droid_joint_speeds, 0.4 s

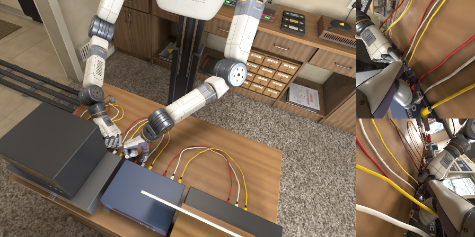R joints 21 21 -35 68 71 -33 -94, 596 -125 824, 54 1 -84, 17 98 12, 2, tips 18 34 107, 19 56 108, 6 45 62, -10 43 56, -22 42 51. L joints 35 6 -50 56 41 -44 -78, 613 -1 826, 54 16 -82, 8 97 24, 1, tips 19 -34 107, 19 -56 108, 7 -45 63, -10 -43 55, -22 -42 51. Torso joints 870. Camera 916 187 1572, -60 -10 -79, -30 95 10

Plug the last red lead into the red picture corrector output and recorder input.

[0.01, 0.00, 0.00, -0.01, 0.00, 0.00, 0.00, 1.00, 0.000, 0.000, 0.000, 0.000, 0.000, 0.000, 0.000, 0.000, 0.000, 0.000, 0.000, 0.000, 0.000, 0.000, 0.000, 0.01, 0.00, 0.00, -0.01, 0.01, 0.00, -0.01, 1.00, 0.000, 0.000, 0.000, 0.000, 0.000, 0.000, 0.000, 0.000, 0.000, 0.000, 0.000, 0.000, 0.000, 0.000, 0.000, 0.000]
